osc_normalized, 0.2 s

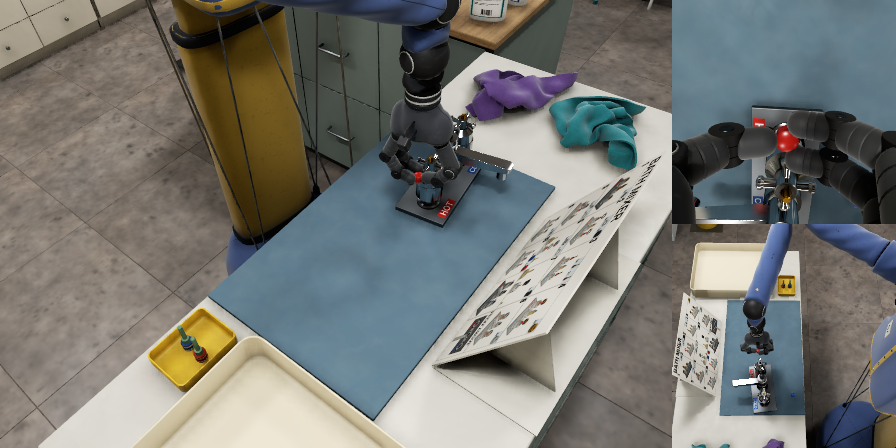R 665 -90 141, 1 0 -100, -96 -29 -1, 6, tips 0 -17 158, 15 12 160, -15 12 160. Camera 1189 -670 885, -54 39 -74, 64 76 -7

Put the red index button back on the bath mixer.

[-0.064, 0.161, 0.184, 0.000, 0.000, 0.000, 1.00, 0.000, 0.000, 0.000, 0.000, 0.000, 0.000, 0.000, 0.000, 0.000]
